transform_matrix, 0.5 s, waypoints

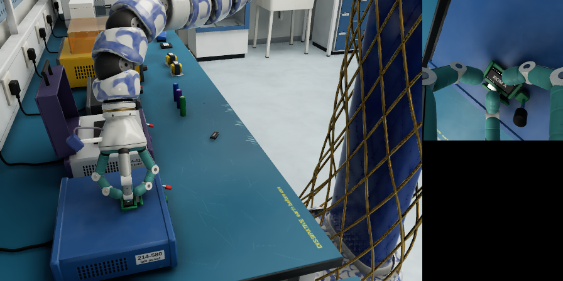R 739 348 890, 3 44 -90, 0 -90 -44, 25, tips 0 -20 133, 18 10 132, -18 10 132. Camera 729 915 1328, -22 -84 -50, -97 26 -1
matrix: 0.999 0.002 0.034 0.739 -0.013 -0.898 0.441 0.348 0.031 -0.441 -0.897 0.890; gripper: 0.025; thumb: 0.000 -0.020 0.133; index: 0.018 0.010 0.132; middle: -0.018 0.010 0.132

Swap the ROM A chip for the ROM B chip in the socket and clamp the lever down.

matrix: 0.999 0.002 0.034 0.739 -0.013 -0.898 0.441 0.347 0.031 -0.441 -0.897 0.881; gripper: 0.026; thumb: 0.000 -0.021 0.133; index: 0.018 0.011 0.132; middle: -0.018 0.011 0.132
